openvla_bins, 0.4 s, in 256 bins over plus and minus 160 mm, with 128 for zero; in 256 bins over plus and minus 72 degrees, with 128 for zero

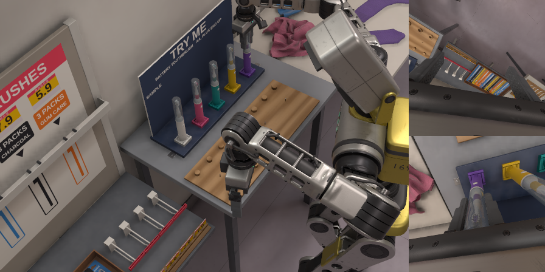R 154 -341 2001, 8 63 77, -60 65 -47, 28. L 88 122 1233, 8 63 77, -27 76 -59, 110. Base. Camera 1514, -8 -63 -77

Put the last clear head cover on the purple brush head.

129 129 128 128 128 128 61 128 128 128 128 128 128 255 128 128 128
